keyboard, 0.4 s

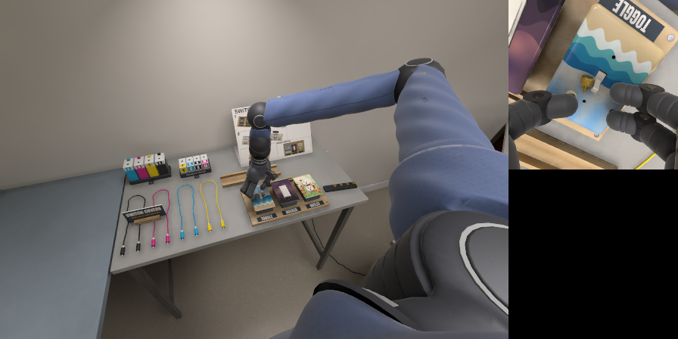R 16 704 606, -1 100 0, -71 -1 -71, 29, tips 0 -27 158, 15 25 160, -15 25 160. Base. Head -32 43. Camera 1635, 0 69 73, 100 0 0

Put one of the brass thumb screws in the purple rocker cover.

> d4 f9 s8 x1
